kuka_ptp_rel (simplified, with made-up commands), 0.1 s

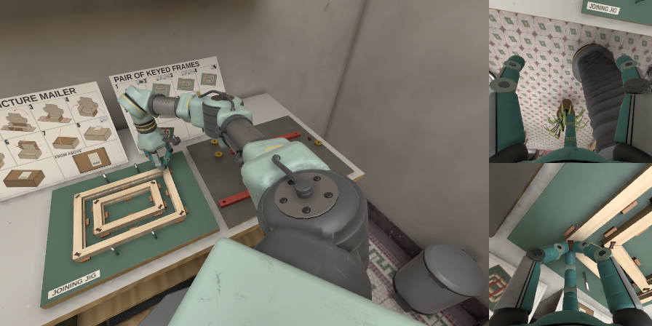R joints 70 49 -71 56 -137 109 82, 557 -473 55, -7 0 -100, 36 93 -2, 2, tips 0 -10 147, 9 5 147, -7 3 146. L joints 108 27 -94 108 -108 109 -45, 444 85 279, 0 0 -100, 0 -100 0, 142, tips 0 82 147, 71 -41 147, -71 -41 147. Torso joints 440. Base. Head -65 44. Camera 61 -76 619, 30 -65 -70, -91 -42 0

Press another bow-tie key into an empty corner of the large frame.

R: PTP_REL {A1 0.00, A2 -0.15, A3 0.04, A4 -0.26, A5 0.01, A6 0.04, A7 0.36}
R: GRIP(0.0)
